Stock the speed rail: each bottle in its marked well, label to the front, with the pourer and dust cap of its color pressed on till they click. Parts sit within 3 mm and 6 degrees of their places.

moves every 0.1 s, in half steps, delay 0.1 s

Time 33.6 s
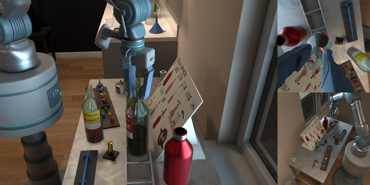C530 R495600415499600501414499552027e427489461

hold
R499492506
hold
hold
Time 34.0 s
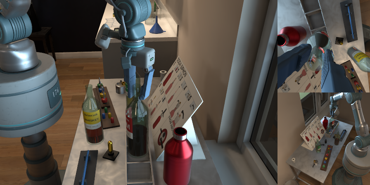C530 R495600415499600501415499552027e427489461

hold
R498498503
R498504503498500499500
R498510503
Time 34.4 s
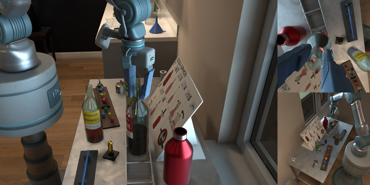C530 R495600415499600501415499552027e427489461

R498510503
R498512503
R497516501
R497528501
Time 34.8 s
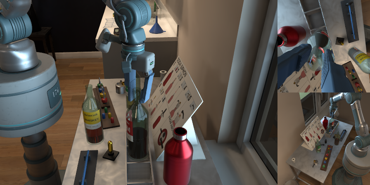C530 R495604416499600500415499552027e428490461

R496538502
R497544505
R498544503
R498538503
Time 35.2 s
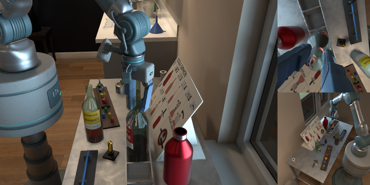C530 R495613416500600500415500552027e431493459

R496528502
R496514502
R496506502
R499498502
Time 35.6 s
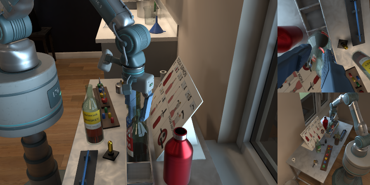C530 R495621416499600500415499552027e433496457

hold
hold
hold
hold
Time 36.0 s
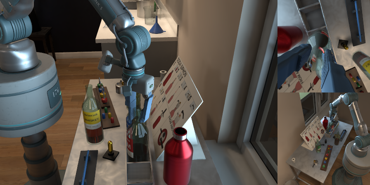C530 R495622416499600500415499552027e434497457

hold
R498498503
R498502503499500497506
hold
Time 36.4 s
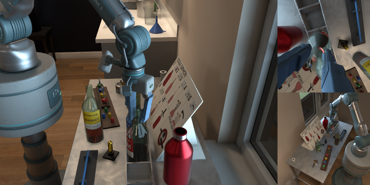C530 R495622416499600500415499552027e434497457

R497502501500500500518
hold
hold
hold
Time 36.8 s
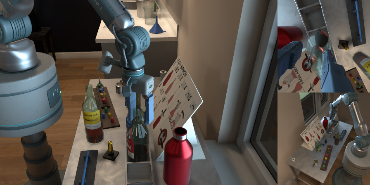C530 R495623416500600500415500552045e434497457

hold
R494492506
R491488507
R492482505
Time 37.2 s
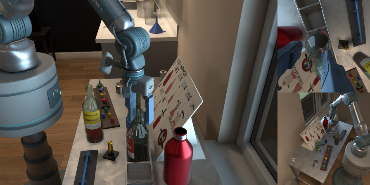C530 R495623416500600500415500552045e434497457

R495472504
R499452502
R500430504
R496408519
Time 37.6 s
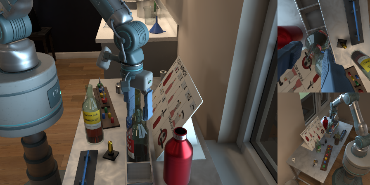C530 R494617416500600500415500552045e432494458

R493396540500500500510
R490398568
R489410593
R487428611500498500500
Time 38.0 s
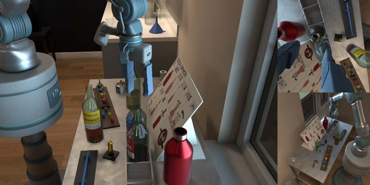C530 R493597424500600500415500552054e423484467

R485444619
R484462625
R483476630
R482494631502498501500
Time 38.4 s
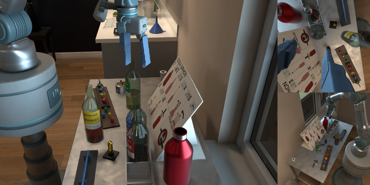C530 R491585448500600499414501551055e414475481

R481508633
R481524630
R480534628503498499500
R481544622
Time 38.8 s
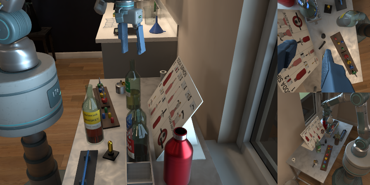C530 R488586475500600499414500551055e409471491

R481548614
R482546601
R484542586503498499500
R488538567
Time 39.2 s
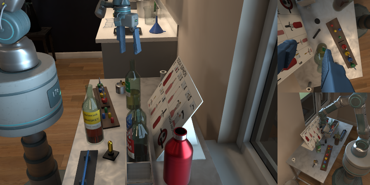C530 R484596499500600499413500550055e410472499

R489532549
R492522533
R494514518
R496506507
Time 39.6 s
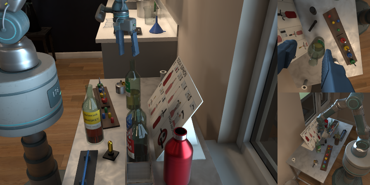C530 R483603510500600500413500549055e413473503

hold
hold
hold
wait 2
R499498497
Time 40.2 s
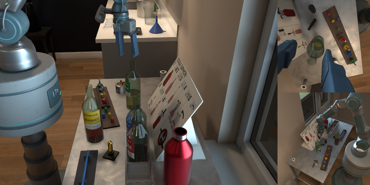C530 R482604511500600500413500549055e414473503

hold
hold
hold
R501506503
R504516509
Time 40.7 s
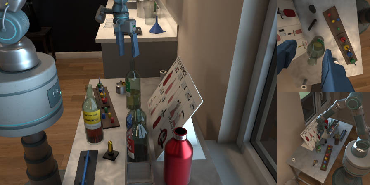C530 R483604511500600501413500549055e414473503

R510530518
R515542525
R519552530
R520556533
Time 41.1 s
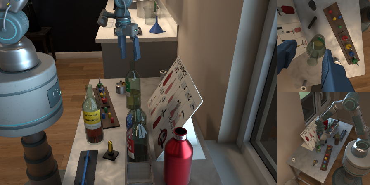C530 R485610514500600500413500549055e420476505

R517550526
R513542517
R508528507
R502516501
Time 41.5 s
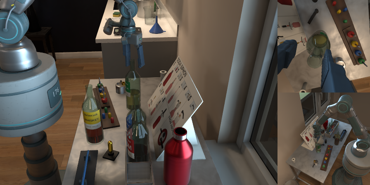C530 R489621520500600500413500549055e430483509

R501504498
hold
R498498499
R498498499498500499460
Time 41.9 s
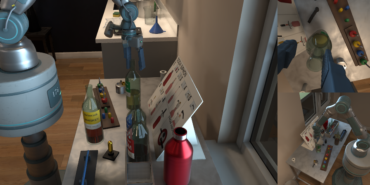C530 R490623520500600500413500549055e431484509

R498498499498500499460
R498498499500500500460
hold
R498498499500500500464
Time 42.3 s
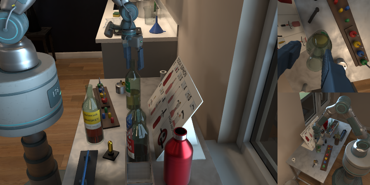C530 R490623520500600500413500549036e431484510

hold
hold
hold
R497488498
R498476496
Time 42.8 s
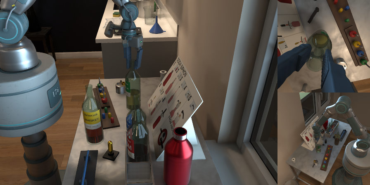C530 R490623520500600500413500549027e431484510

R498450492
R495428485
R488404465
R482396448
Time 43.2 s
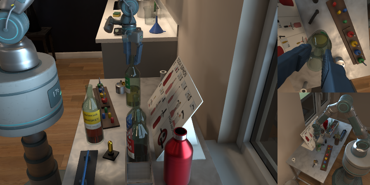C530 R490616518499600500413499549027e426480508

R478398431
R476406423
R475412413
R474416410
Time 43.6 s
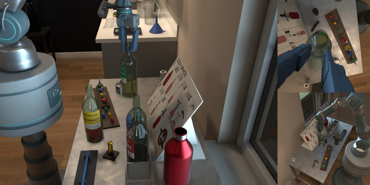C530 R485596506499600500413499549027e411472501

R473422405
R474428403
R474434399
R476438395
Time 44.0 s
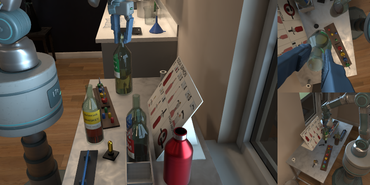C530 R480580486500600501413499549027e398468495

R477446391
R477456386
R481466384498502499500
R482474382
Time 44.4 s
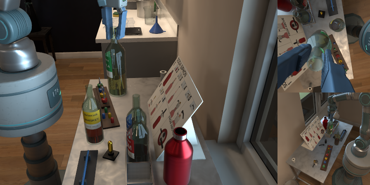C530 R475570464500600501413500549027e393466491

R486484382498510499500
R492494381498516499500
R496504381
R501514382498504499500
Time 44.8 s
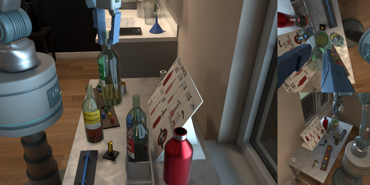C530 R472567439500600501416499554027e396468484

R508524384498502499500
R518534387
R534544397
R546550407
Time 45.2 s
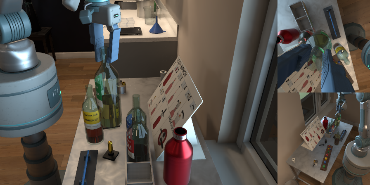C530 R474573415500600501417499556027e405474471

R562556423
R571560440498500499500
R573562460
R565558476
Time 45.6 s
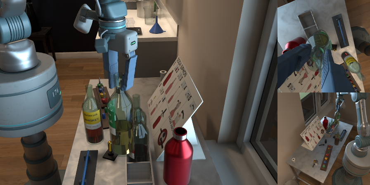C530 R485585398499600501417499556027e419486456

R546552490
R524546498
R508532502
R501518503
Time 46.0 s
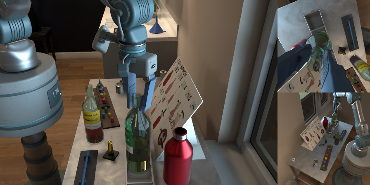C530 R496597394500600501417499556027e428496451

R499504502
hold
hold
hold
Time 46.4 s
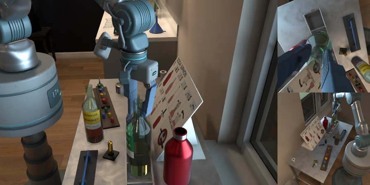C530 R496601394500600501417499556027e429497450

hold
hold
R499492506
hold
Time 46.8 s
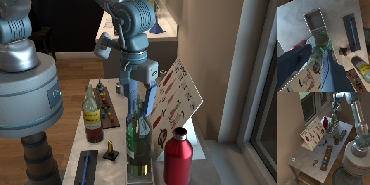C530 R496601394500600501417499556027e429497450

hold
hold
R497498501
R497504501
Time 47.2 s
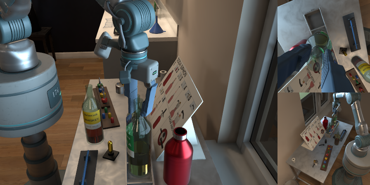C530 R496601394500600501417499556027e429497450

R496510502
R496510502
R496512502
R496514502
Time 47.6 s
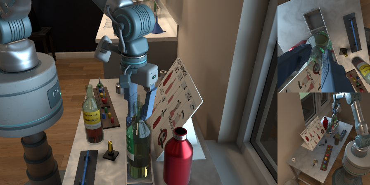C530 R496604394500600501417499556027e430498450

R496526502
R498536503
R498544503
R498544503
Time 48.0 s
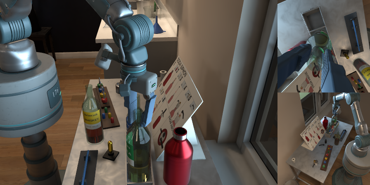C530 R496610394500600501417500556027e431501448

R496536502
R496528502
R498514503
R498506503
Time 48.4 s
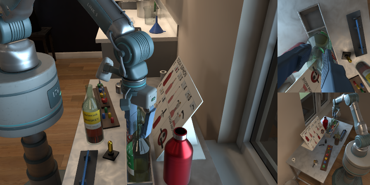C530 R496620394500600501417499556027e434505446

R498498503
hold
hold
R497492501
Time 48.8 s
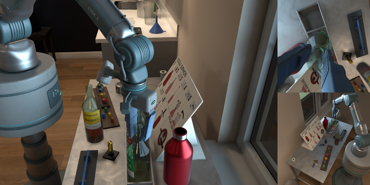C530 R496622394500600501417499556027e434505446

hold
R497496501
R499500502
R501498503498500499500
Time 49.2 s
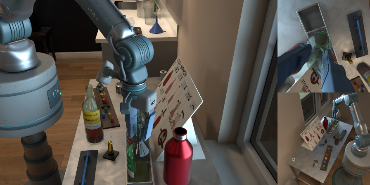C530 R496622394500600501417499556027e434506446

R500496504498500499506
hold
R498500503500500500518
hold
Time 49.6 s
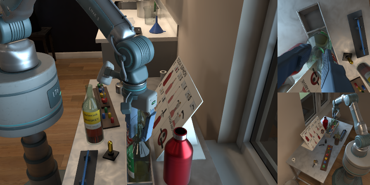C530 R496622394499600500417500556027e435506446

hold
hold
hold
R493494503
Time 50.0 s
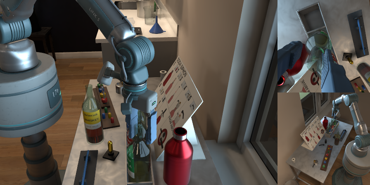C530 R496623394499600500417499556045e435506446

R492488505
R492480505
R495472504
R496452502
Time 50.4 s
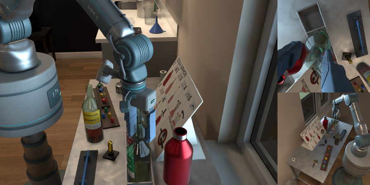C530 R495621395499600500417500556045e434504447

R498434503500504500500
R497426505498522499500
R495432509498544499510
R493442512500558500500
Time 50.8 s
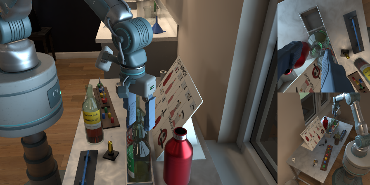C530 R495609395500600500421500561045e431499449

R492452514500564500500
R490458517500564500500
R488458521498564499500
R486458524498564499500
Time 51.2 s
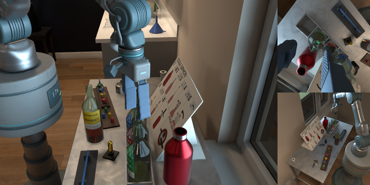C530 R494599397500600500455500589055e427494453

R486460527500564500500
R485464529500564500500
R484468530500566500500
R482468534498566499500
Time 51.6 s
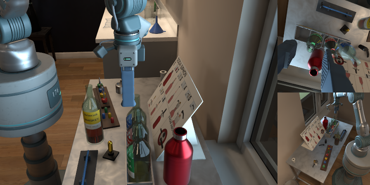C530 R491591402499600500501500600055e423488457

R480470534498564499500
R479474536498564499500
R479478536500564500500
R479480539500564500500
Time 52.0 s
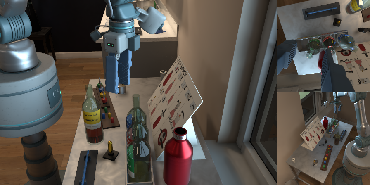C530 R488586409499600499547501588055e419483463

R478484541500564500500
R477488540498564499500
R477492540498564499500
R475494541498564499500
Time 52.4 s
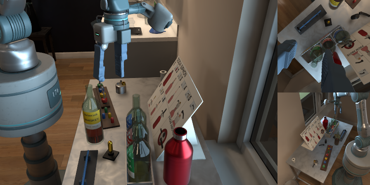C530 R484583417499600500582501558055e414478468

R475496541500566500500
R474500540500566500500
R475504539498564499500
R475506539498564499500
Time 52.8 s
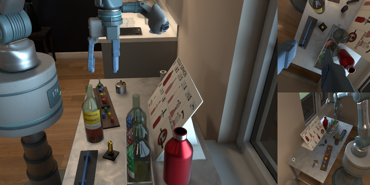C530 R479583425499600500599501513055e409475473

R474508540500564500500
R475510539500564500500
R475512539498564499500
R476514537498564499500
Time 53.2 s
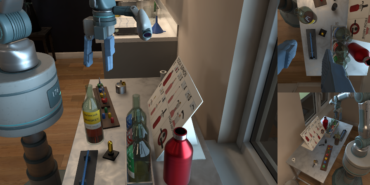C530 R474585433499600500594501467055e405472477

R476516537500564500500
R477518535500564500500
R477518535500566500500
R477522535500566500500
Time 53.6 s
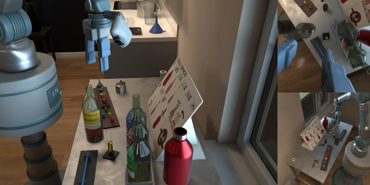C530 R470589440500600500569500428055e402470480

R479524532500564500500
R481528528500564500500
R482530526500564500500
R483536525500558500500
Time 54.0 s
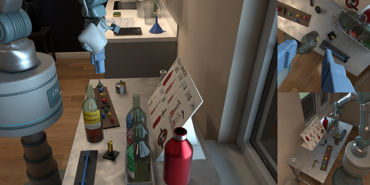C530 R466595446500600500528500404055e401470482

R486538520500550500500
R492530514500534500500
R496520507500518500500
R498508503
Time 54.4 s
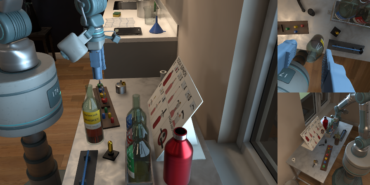C530 R463602450500600500492500400055e404471481

hold
hold
R492504502
R486514503
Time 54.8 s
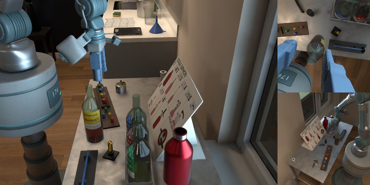C530 R463604450500600500489500401055e405471481

R475530506
R466544510
R458554512
R458556512
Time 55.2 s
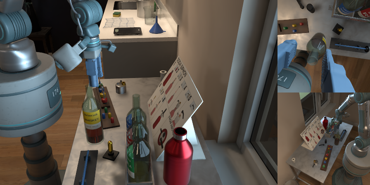C530 R458612451500600500489500401055e406472480

R465550512
R475542511
R486528508
R492518505
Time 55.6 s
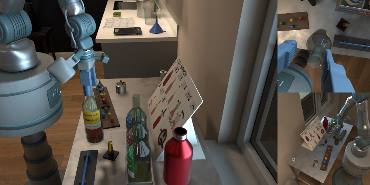C530 R452622453500600500489500401055e411474477

hold
R498502503
hold
R498498503500500500460
